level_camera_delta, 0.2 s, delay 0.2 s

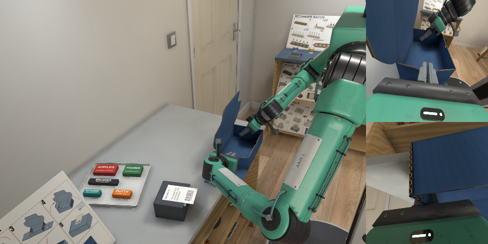R 240 795 1183, -57 76 31, -47 1 -88, 11. L 156 767 974, 48 34 81, 86 2 -51, 5. Base. Camera 1649, -4 52 86, 100 7 0

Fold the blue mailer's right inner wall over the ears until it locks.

R500500500500500500504 L500499500500500500503 B500500500
